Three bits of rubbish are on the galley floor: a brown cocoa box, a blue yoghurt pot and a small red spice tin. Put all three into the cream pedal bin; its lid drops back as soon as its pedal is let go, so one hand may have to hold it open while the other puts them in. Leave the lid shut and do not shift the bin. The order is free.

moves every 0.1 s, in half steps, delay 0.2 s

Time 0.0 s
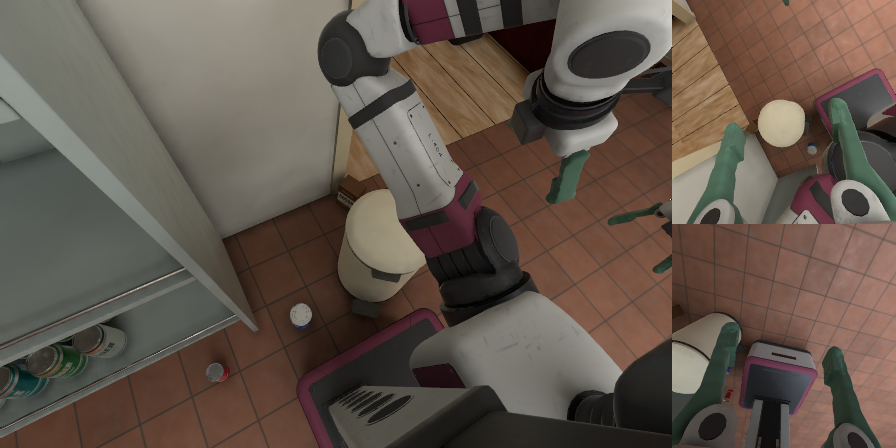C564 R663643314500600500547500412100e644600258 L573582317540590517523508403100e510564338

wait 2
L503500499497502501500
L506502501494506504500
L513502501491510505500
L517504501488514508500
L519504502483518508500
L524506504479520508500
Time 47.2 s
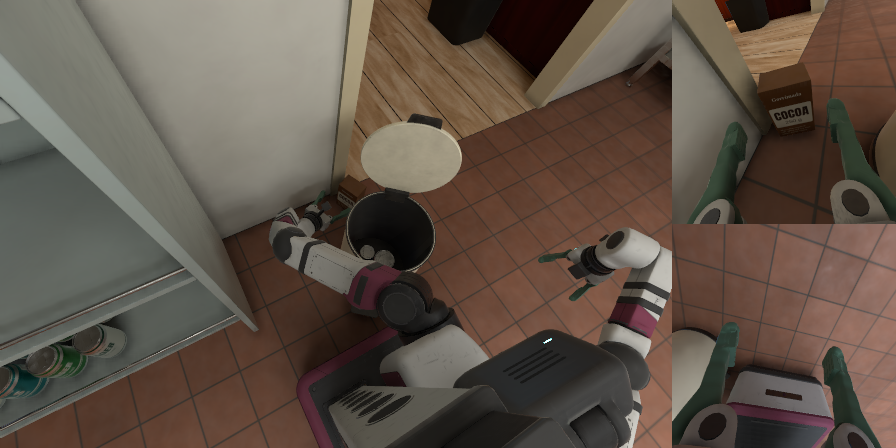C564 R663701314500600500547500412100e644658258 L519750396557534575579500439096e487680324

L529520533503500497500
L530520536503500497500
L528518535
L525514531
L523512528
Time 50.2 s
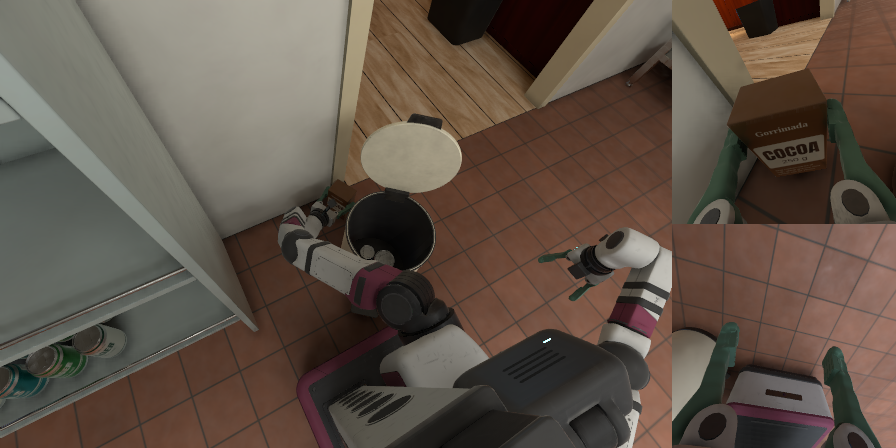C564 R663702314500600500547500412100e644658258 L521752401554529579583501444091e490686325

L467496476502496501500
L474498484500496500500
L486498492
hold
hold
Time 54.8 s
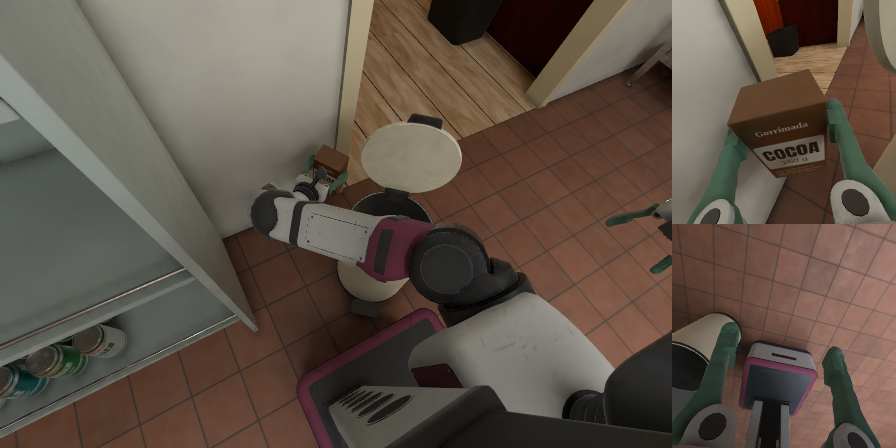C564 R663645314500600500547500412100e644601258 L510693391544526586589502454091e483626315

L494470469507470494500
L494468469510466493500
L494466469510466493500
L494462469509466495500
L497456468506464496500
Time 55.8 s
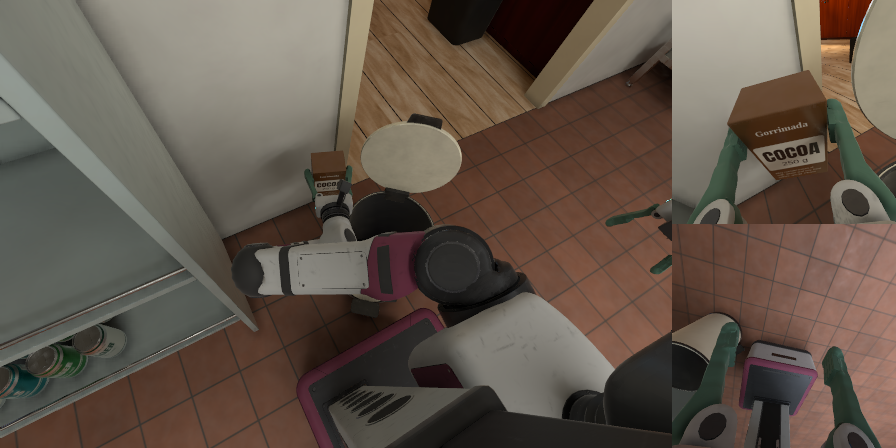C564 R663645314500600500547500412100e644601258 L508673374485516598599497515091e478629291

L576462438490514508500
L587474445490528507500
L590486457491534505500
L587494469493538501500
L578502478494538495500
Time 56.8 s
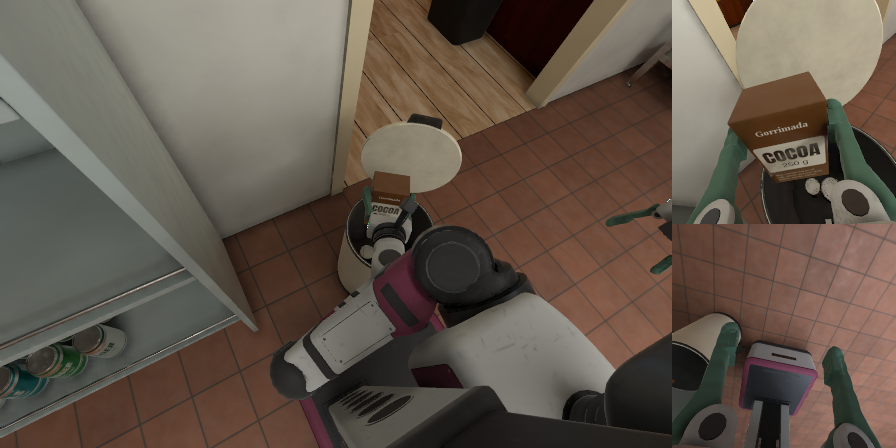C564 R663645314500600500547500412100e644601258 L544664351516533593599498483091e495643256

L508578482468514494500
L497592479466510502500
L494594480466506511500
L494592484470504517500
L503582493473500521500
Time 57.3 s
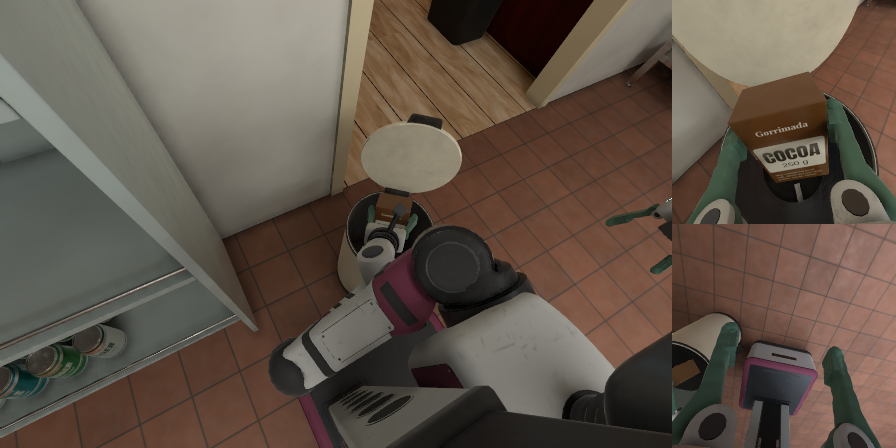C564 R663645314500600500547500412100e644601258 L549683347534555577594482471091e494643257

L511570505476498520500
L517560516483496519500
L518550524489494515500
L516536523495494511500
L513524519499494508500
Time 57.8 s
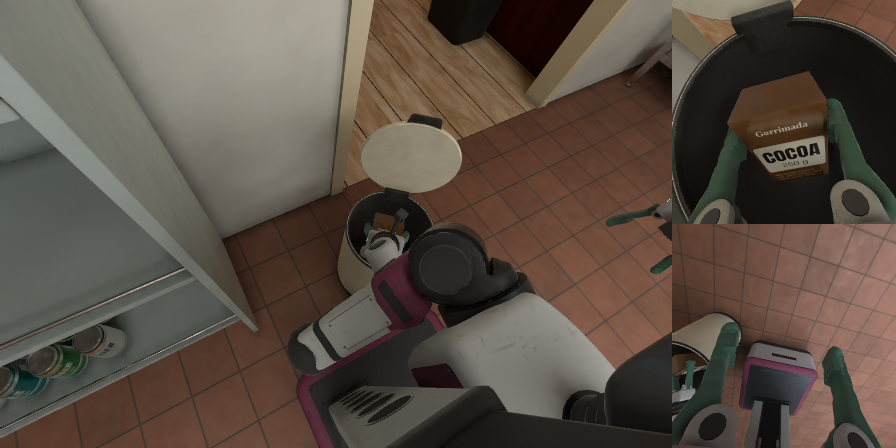C564 R663645314500600500547500412100e644601258 L551706347522576561596493475091e501655266

L506512511
hold
hold
hold
L500498500500500500510
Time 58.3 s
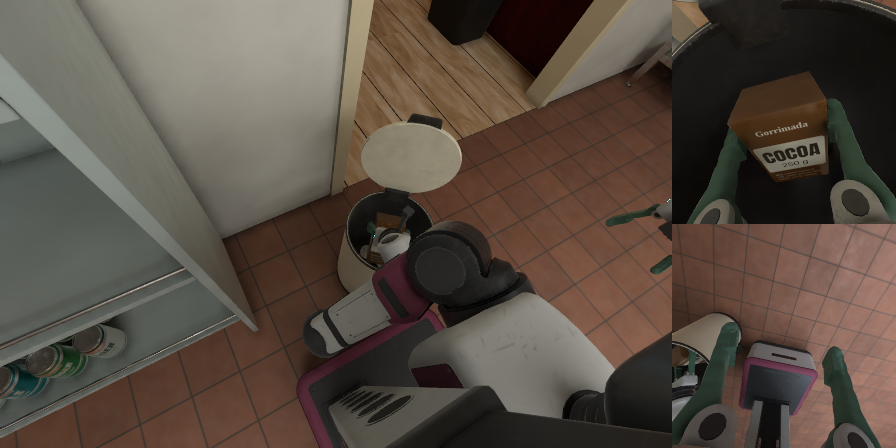C564 R663645314500600500547500412100e644601258 L553712351514579560598498479091e506661272

hold
hold
L501500498
hold
L500500500
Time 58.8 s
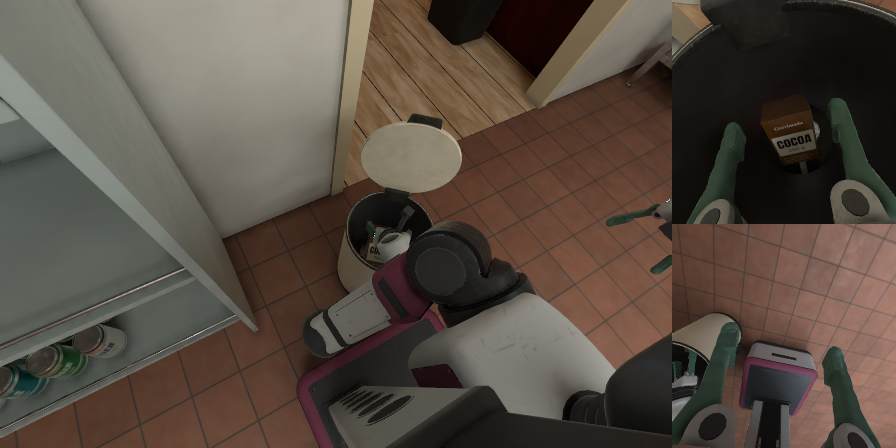C564 R663645314500600500547500412100e644601258 L553712351515579560598498479100e506661272

L500498500
hold
L500498500
hold
hold
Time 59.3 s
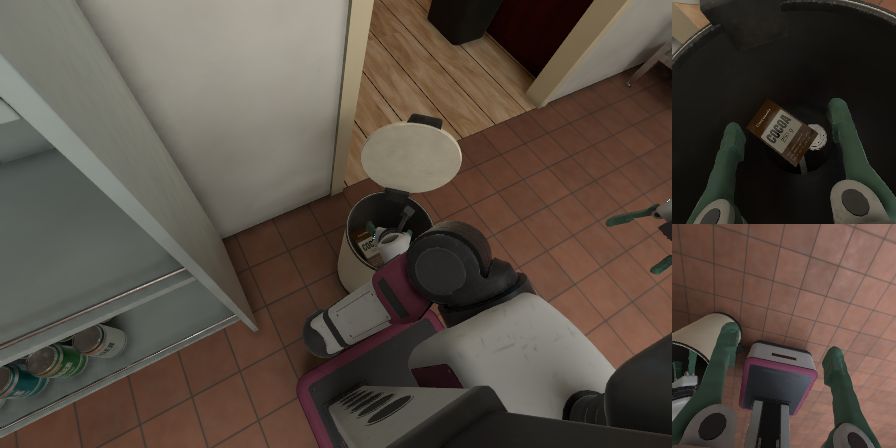C564 R663645314500600500547500412100e644601258 L554712351515579560598498479100e506661272

hold
L498482495497498497460
L498462490497496492460
L498458495497496483460
L500464500496494476500
L505468502491492472500
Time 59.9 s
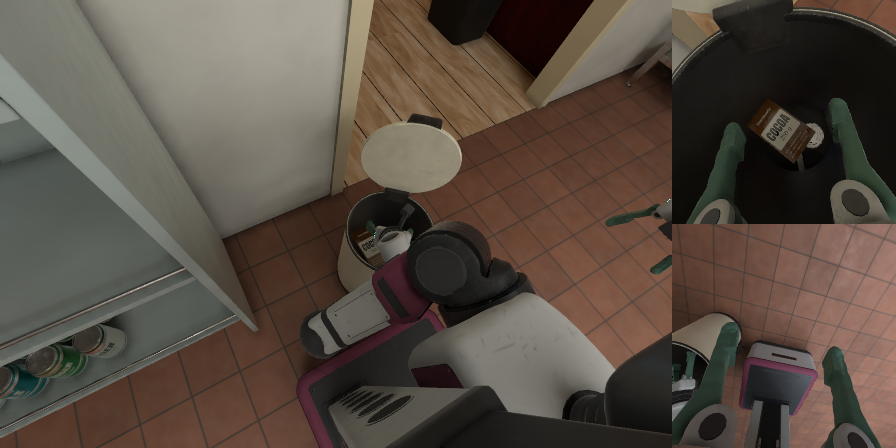C564 R663645314500600500547500412100e644601258 L553708350516579559598495480100e505659272

L507472503487490470460
L510476502485490469462
L510480502485490471500
L510484502483490470500
L510486502481490469500
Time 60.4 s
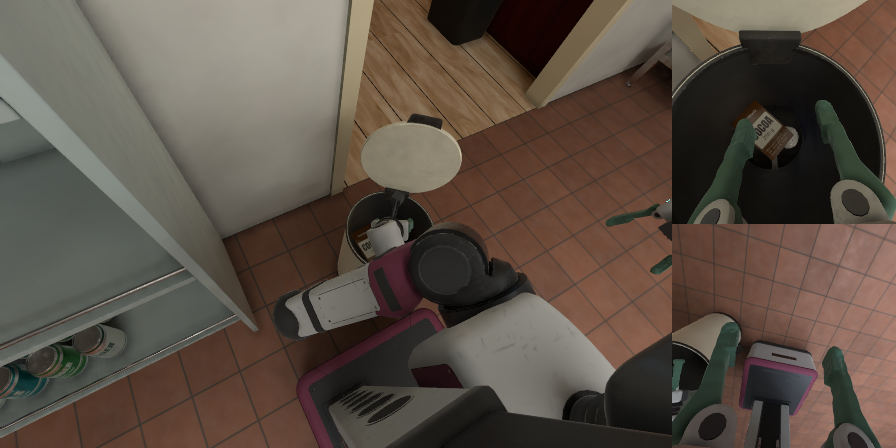C564 R663645314500600500547500412100e644601258 L555699350532578553594468490069e492650280

L509486504480490471500
L508488506481488474500
L506490507478488475500
L505492509478488475500
L504492511478488475500
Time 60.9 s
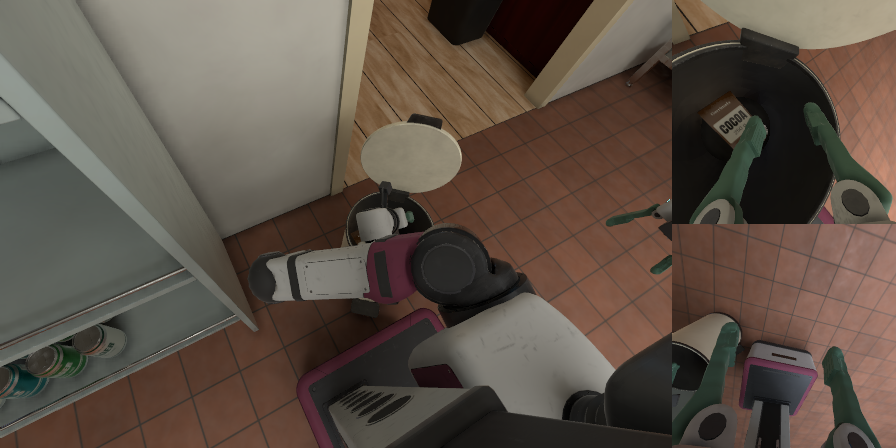C564 R663645314500600500547500412100e644601258 L557695351549576543582443508048e483637293

L501492512478488475500
L500492511477488474500
L500492511476488476500
L497492512476488476500
L492492512476488476500
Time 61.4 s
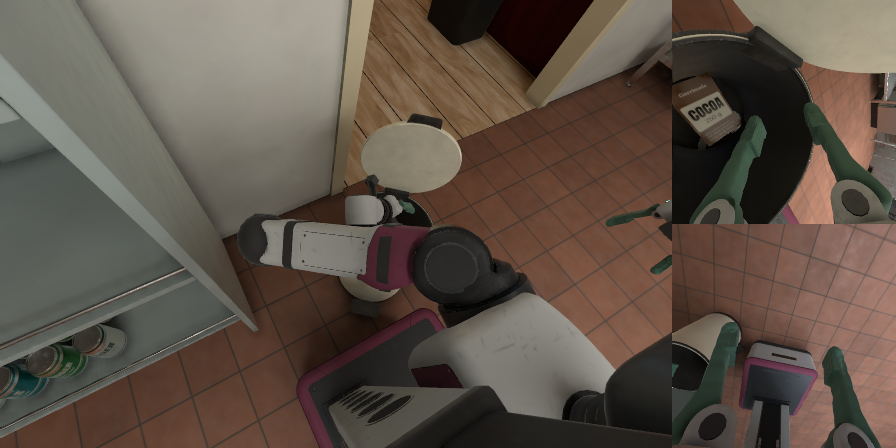C564 R663645314500600500547500412100e644601258 L558693354562571533564430531048e479625305

L489492510476488476500
L485492509476490476500
L481490509478490477500
L477492507476488476500
L473490507476488476500
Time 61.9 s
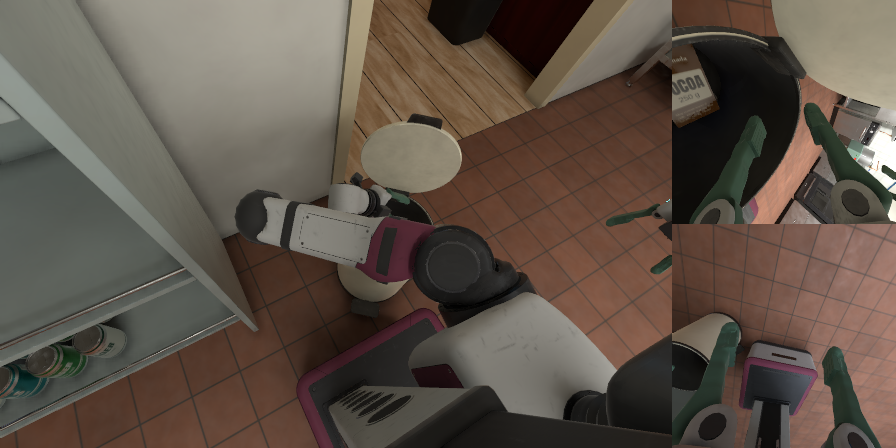C564 R663645314500600500547500412100e644601258 L556690357574562524543428555048e479618311

L468488507478488477500
L462488507478488475500
L457488507479488473500
L453486507479490473500
L446484508480490471500
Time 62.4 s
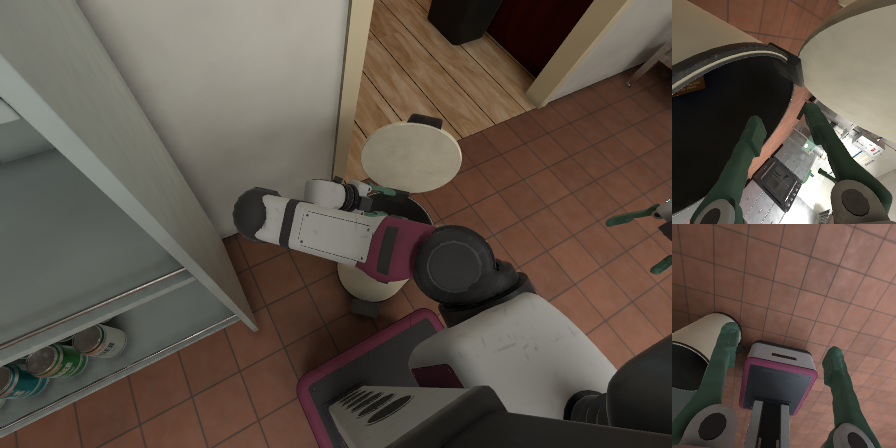C564 R663645314500600500547500412100e644601258 L547687359585549520519436574048e479617311

L437484513480490471500
L431482521480492471500
L431476537484496473500
L434468553488500479500
L450458567491502487500
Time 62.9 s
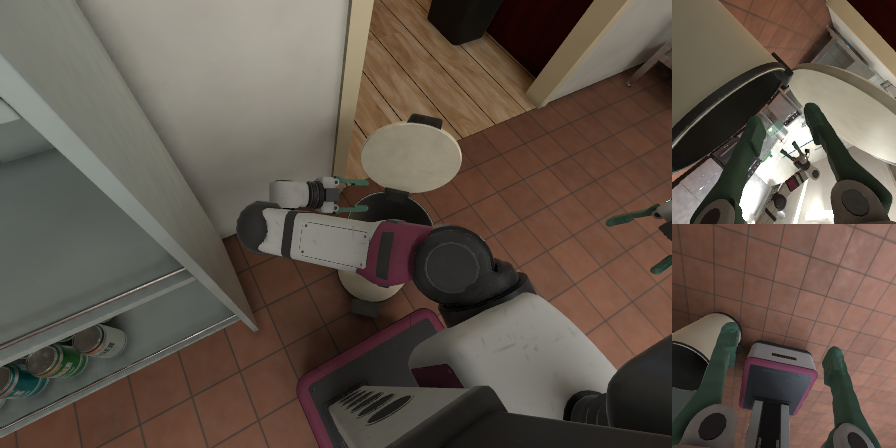C564 R663645314500600500547500412100e644601258 L531683363593529521496451587048e480624308

L469450578494504493500
L487448573
L499450561503500499500
L509458544
L515470529502498501500
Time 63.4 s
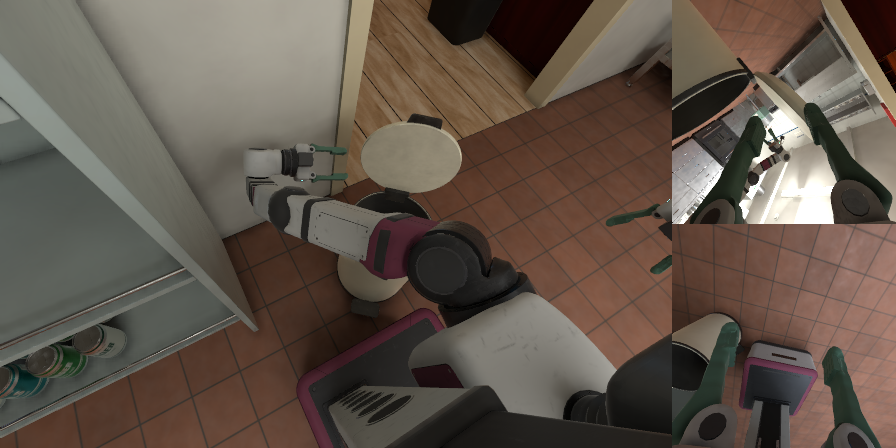C564 R663645314500600500547500412100e644601258 L518671381596521517493459591048e490632323

L512484517
hold
hold
hold
L515502496
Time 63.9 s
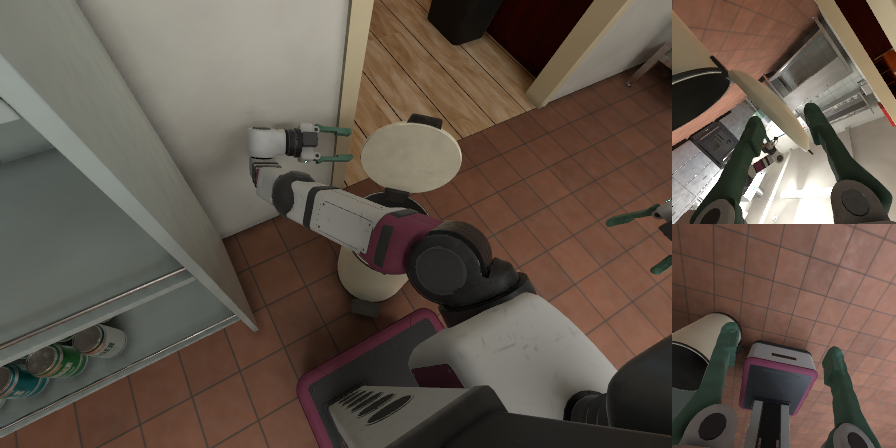C564 R663645314500600500547500412100e644601258 L521664388596521518493458590048e491628327

L533504495
L543504493502500501500
L545506492
L541506492500500500500
L532504493
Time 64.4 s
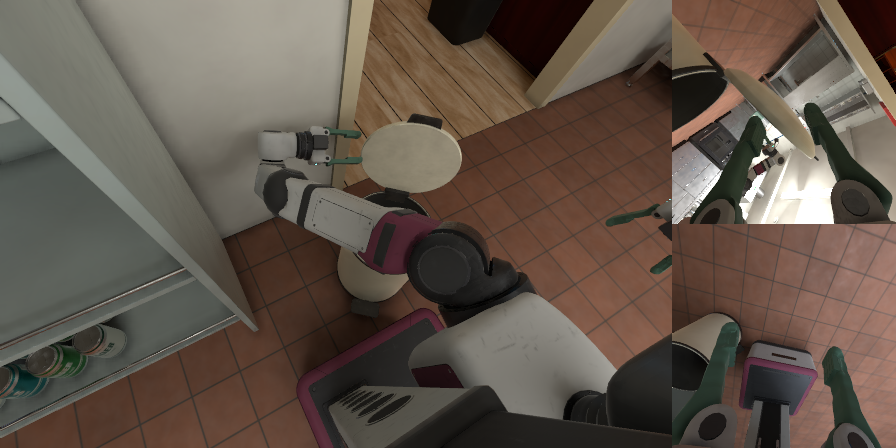C564 R663645314500600500547500412100e644601258 L528665387596520518492457590048e488624325

L516500490505500498500
L503500484512502497500
L496500476518502495500
L494500471521502492500
L494502464527502493500
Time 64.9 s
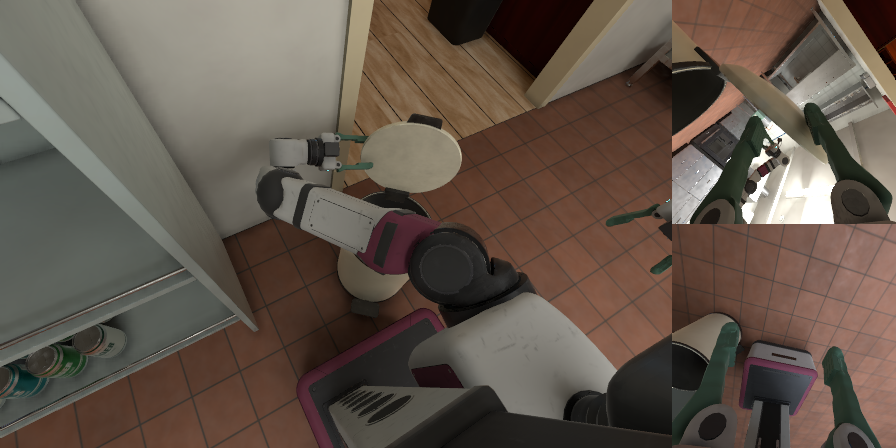C564 R663645314500600500547500412100e644601258 L534666383597517518492452587049e486621324

L492506459532500493500
L491508456534500493500
L492510459534500493500
L492512459533498495500
L491514461535496496500
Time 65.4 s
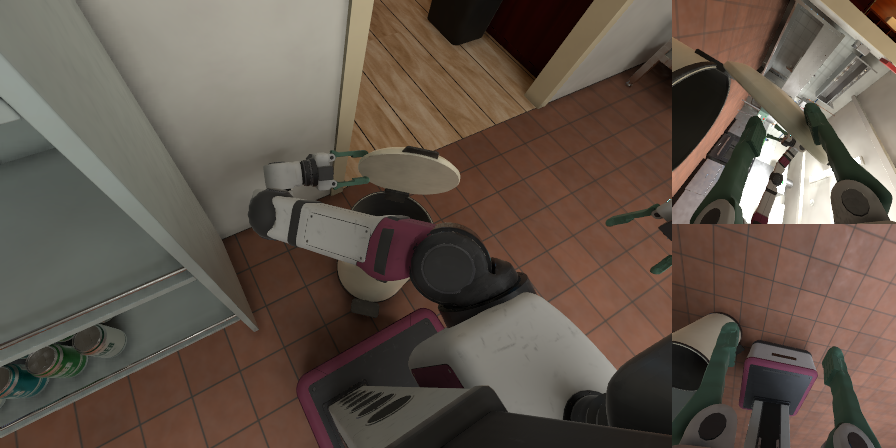C564 R663645314500600500547500412100e644601258 L531668373598505521488429570049e483624316

L491516461535496496500
L493518462533494495500
L492522464533492495500
L492524464534492498500
L492524464532492497500
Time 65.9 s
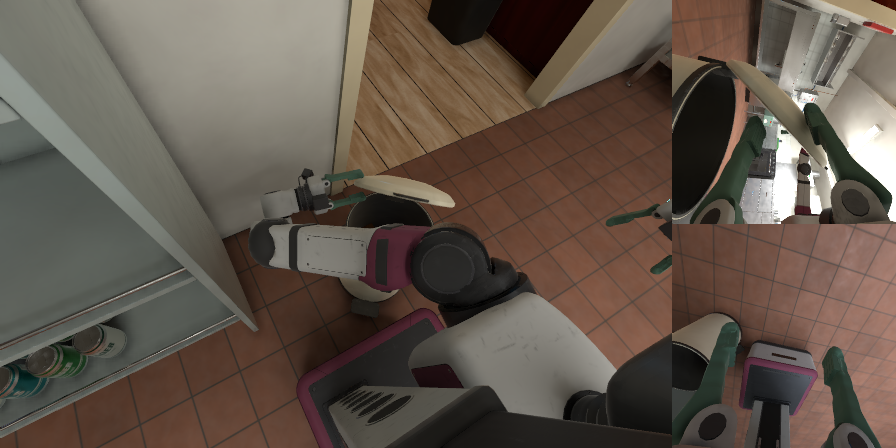C564 R663645314500600500547500412100e644601258 L529672362596492526481411542048e483632306

L492526464531490494500
L494526469527490495500
L497522472521492497500
L497518477517492497500
L498516481515492496500
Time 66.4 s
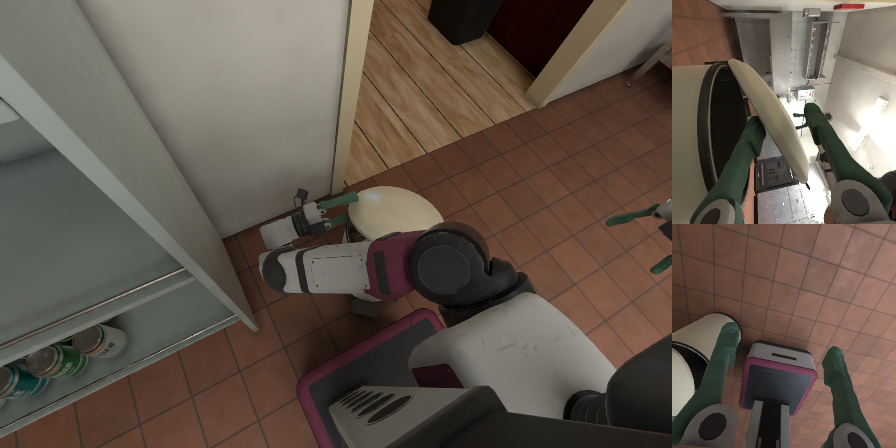C564 R663645314500600500547500412100e644601258 L527680352593479531474404513049e488644297

L496514485512494499500
L494512489508498501500
L492508494504500506500
L489506500502500510500
L487504500501500512500
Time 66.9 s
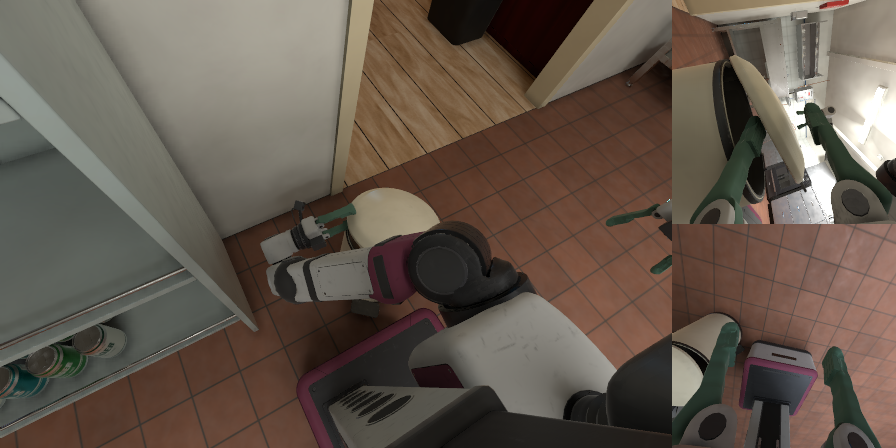C564 R663645314500600500547500412100e644601258 L526684348591475533473404501049e493650295

L484506501501500512500
L481506502502500510500
L481504502500500509500
L479504502499500508500
L479506502498502505500
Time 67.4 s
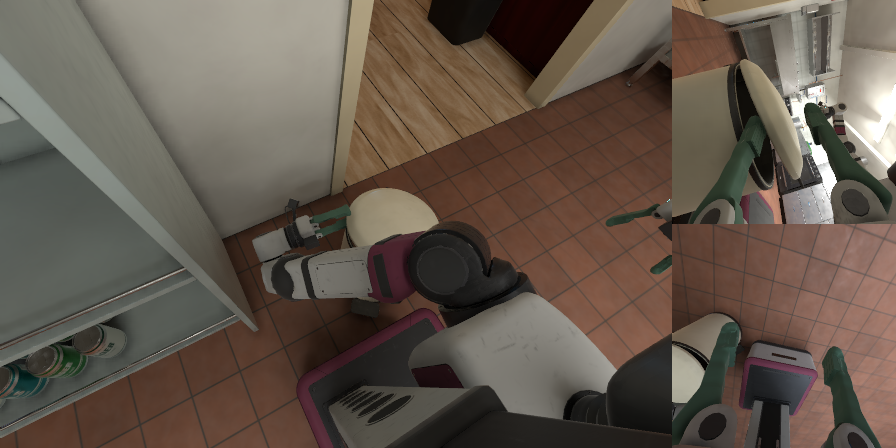C564 R663645314500600500547500412100e644601258 L522686348593484533483401499049e491649296

L483506503495504506500
L487508505491504511500
L484516506485504518500
L479524508479506521500
L478528510476506524500
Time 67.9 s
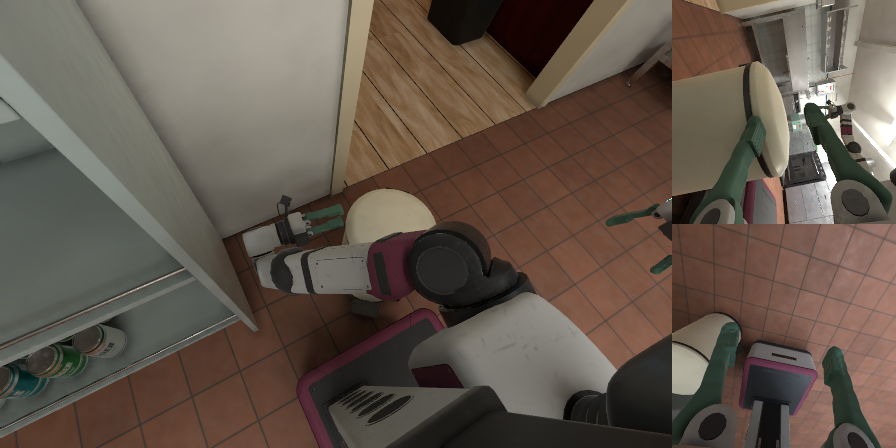C564 R663645314500600500547500412100e644601258 L517688349595494531492400506048e491648298

L480528511474504523500
L478528510473500525500
L478530510473498525500
L477528512474498523500
L474528510476496524540
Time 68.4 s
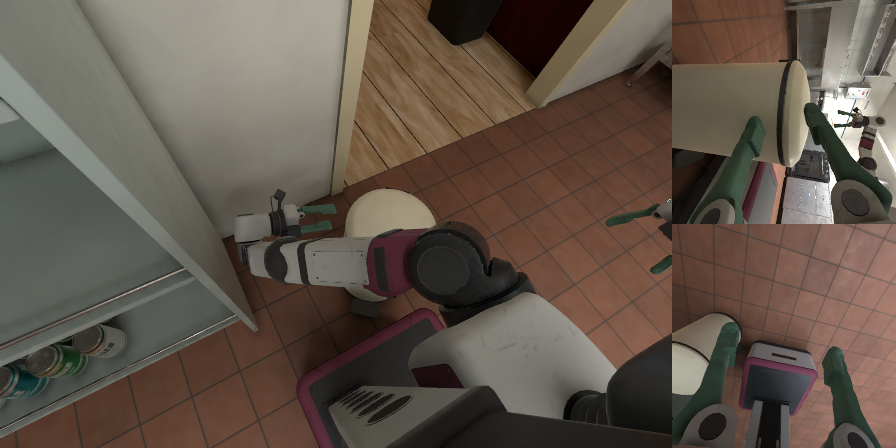C564 R663645314500600500547500412100e644601258 L511695352594523526515406529048e488643302

L472528509477494527540
L472528509477494527540
L469526510478492525540
L469524510479490526540
L471520511483490523540
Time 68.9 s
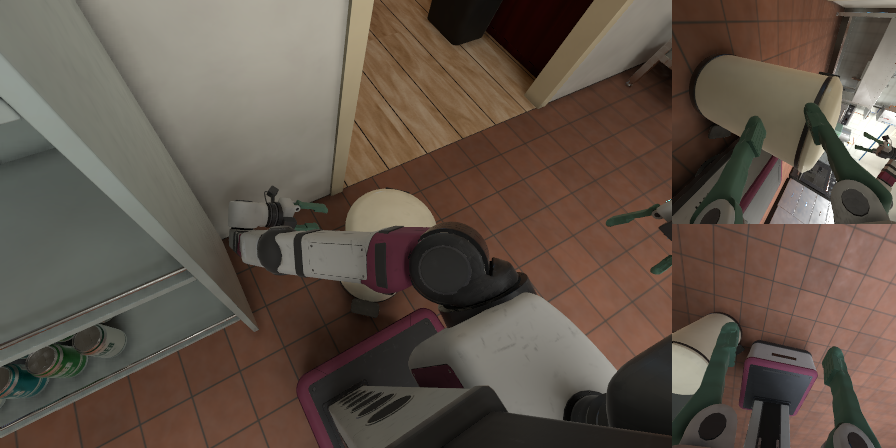C564 R663645314500600500547500412100e644601258 L503703355584550521534421551050e486638305

L472518509486492520539
L477514507488494517500
L484510506492494514500
L492504503
L497500501
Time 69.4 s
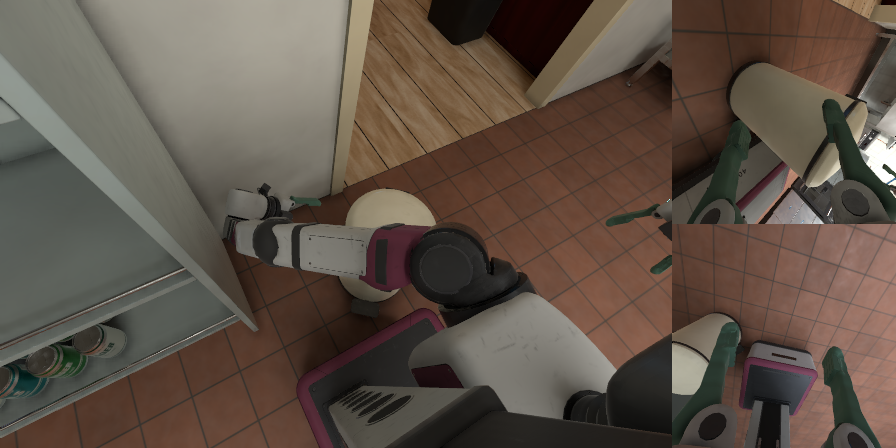C564 R663645314500600500547500412100e644601258 L496708357571568519543437564088e484634307

hold
hold
hold
hold
hold
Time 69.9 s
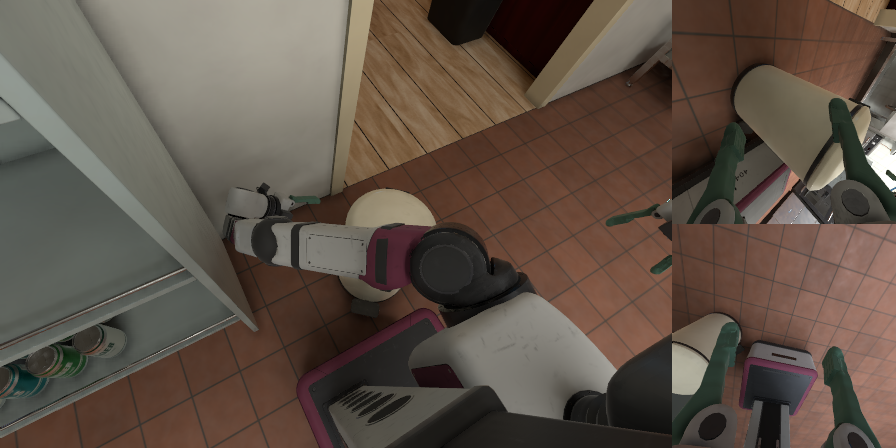C564 R663645314500600500547500412100e644601258 L495709358570569519544438565100e484633307

hold
hold
hold
hold
hold
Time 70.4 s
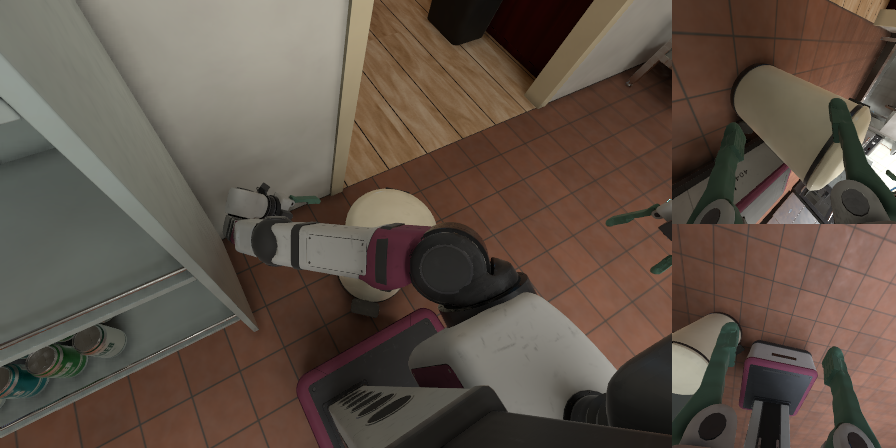C564 R663645314500600500547500412100e644601258 L495709358570569519544438565100e484633307

done
